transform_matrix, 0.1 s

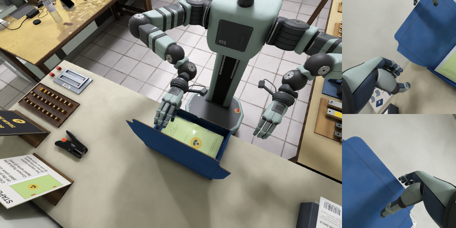R 633 -44 1098, 78 6 -62, 62 5 78, 81, tips 13 -10 103, 18 87 105, 3 90 106, -11 91 102. L 487 237 1024, 47 -5 -88, -88 10 -47, 31, tips 13 -17 104, 18 -61 105, 3 -61 105, -10 -62 102. Base. Camera 832 115 1606, -39 -28 -87, -48 87 -6
right matrix: -0.079 0.622 0.779 0.633 0.997 0.054 0.058 -0.044 -0.006 0.781 -0.625 1.098; gripper: 0.081; thumb: 0.013 -0.010 0.103; index: 0.018 0.087 0.105; middle: 0.003 0.090 0.106; ring: -0.011 0.091 0.102
left matrix: -0.112 -0.877 0.468 0.487 -0.994 0.100 -0.050 0.237 -0.003 -0.470 -0.882 1.024; gripper: 0.031; thumb: 0.013 -0.017 0.104; index: 0.018 -0.061 0.105; middle: 0.003 -0.061 0.105; ring: -0.010 -0.062 0.102
base: 0.000 0.000 0.000

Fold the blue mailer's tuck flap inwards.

right matrix: -0.022 0.596 0.802 0.634 1.000 0.024 0.010 -0.052 -0.013 0.802 -0.597 1.118; thumb: 0.013 -0.010 0.104; index: 0.018 0.089 0.105; middle: 0.003 0.090 0.105; ring: -0.011 0.090 0.102
left matrix: -0.112 -0.876 0.469 0.487 -0.994 0.100 -0.050 0.237 -0.003 -0.471 -0.882 1.024; gripper: 0.032; thumb: 0.013 -0.018 0.104; index: 0.018 -0.062 0.105; middle: 0.003 -0.062 0.105
